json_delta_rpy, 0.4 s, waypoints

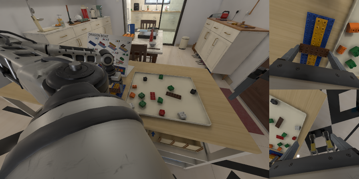R 402 25 263, 0 0 -100, 0 -100 0, 110. L 153 487 57, 1 0 -100, 78 -62 1, 95. Base. Head 62 44. Camera 78 70 450, 34 63 -70, 88 -47 0

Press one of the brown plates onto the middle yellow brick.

{"right": {"position": {"x": 0.8, "y": 1.9, "z": 0.0}, "rotation": {"roll": -0.1, "pitch": 0.1, "yaw": 0.0}}, "left": {"position": {"x": 0.5, "y": 1.0, "z": -1.0}, "rotation": {"roll": -0.4, "pitch": 0.1, "yaw": 0.0}, "grip": 0.77}, "base": {"forward": 0.1, "left": 0.0, "turn_left": 0.0}, "head": {"pan": -0.2, "tilt": 0.0}}
